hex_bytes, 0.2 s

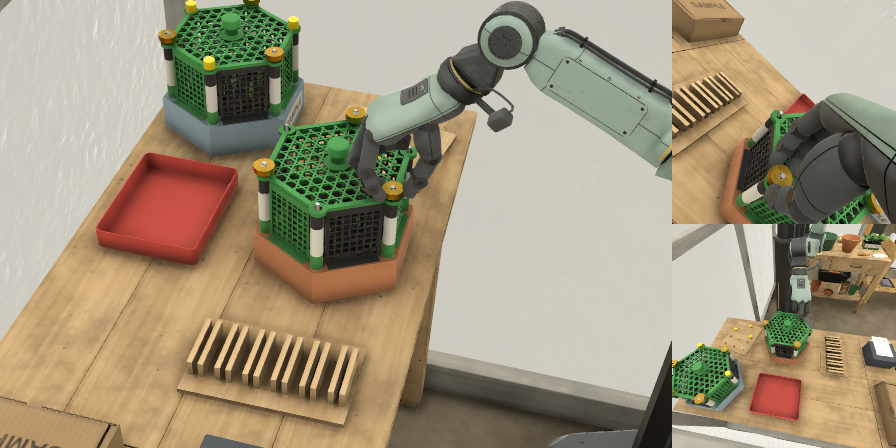R 101 852 1034, -1 100 0, -100 -1 6, 20, tips 20 37 148, 31 76 150, 8 77 149, -13 50 71. Camera 1038, 2 67 75, 100 -3 0

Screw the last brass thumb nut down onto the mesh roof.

8038047FF7F1806AC5F498067EF80C7FF7F27FD80080080080080B7E7
